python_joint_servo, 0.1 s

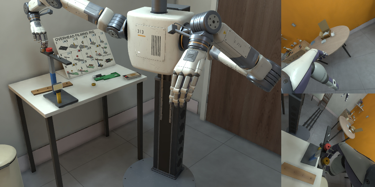R joints 143 56 92 59 46 105 12, 142 -718 314, 0 0 -100, 45 89 0, 29, tips 15 25 124, 24 68 126, 6 69 125, -10 40 66, -22 39 59. L joints 69 64 -33 112 70 -99 35, 519 347 433, 0 0 -100, -100 0 0, 96, tips 15 12 123, 21 -106 124, 4 -106 125, -13 -107 122, -28 -104 102. Torso joints 712. Base. Camera 1275 678 841, -76 -48 -45, -54 84 0
right.servo_j([2.502, 0.984, 1.602, 1.030, 0.799, 1.832, 0.202])
right.gripper.move(0.029)
right.move_thumb(0.015, 0.025, 0.124)
right.move_index(0.024, 0.068, 0.126)
right.move_middle(0.006, 0.069, 0.125)
right.move_ring(-0.010, 0.040, 0.066)
right.move_little(-0.022, 0.039, 0.059)
left.servo_j([1.196, 1.120, -0.582, 1.954, 1.221, -1.725, 0.602])
left.gripper.move(0.096)
left.move_thumb(0.015, 0.012, 0.123)
left.move_index(0.021, -0.106, 0.124)
left.move_middle(0.004, -0.106, 0.125)
left.move_ring(-0.013, -0.107, 0.122)
left.move_little(-0.028, -0.104, 0.102)
torso.move(0.712)
base.move(0.000, 0.000, 0.000)

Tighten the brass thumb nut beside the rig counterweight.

right.servo_j([2.429, 0.965, 1.736, 0.960, 0.510, 1.854, -0.174])
right.move_ring(-0.010, 0.040, 0.065)
right.move_little(-0.021, 0.039, 0.060)
